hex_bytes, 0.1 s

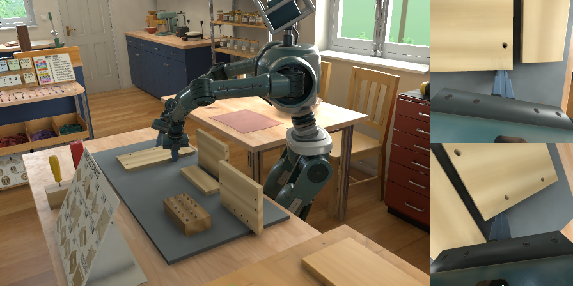R -311 704 1777, -32 82 -48, -87 -45 -19, 0. L -214 703 1611, -13 96 23, 97 7 24, 0. Base. Camera 737, -2 37 93, 100 5 0

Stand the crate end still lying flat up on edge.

8247F2807800800800FF18307F480D800800800FFF800800800
